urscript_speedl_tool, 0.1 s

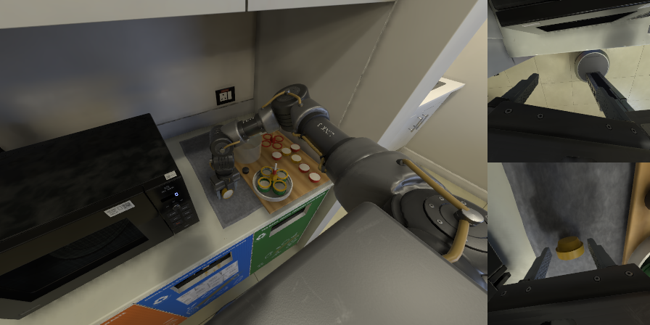R -74 640 440, -2 100 3, 83 -1 56, 70. L -439 266 0, 0 100 0, 98 0 21, 110. Base. Head -32 46. Camera 1579, 0 72 69, 100 0 0

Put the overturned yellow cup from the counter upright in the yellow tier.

speedl(in_tool([-0.012, 0.000, -0.001, -0.01, 0.66, 0.01]), a=5) # right
rq_move(93) # right
speedl(in_tool([0.000, 0.000, 0.000, 0.00, 0.00, 0.00]), a=5) # left
rq_move(0) # left
set_base([0.000, 0.000, 0.00])
set_head([0.00, 0.00])
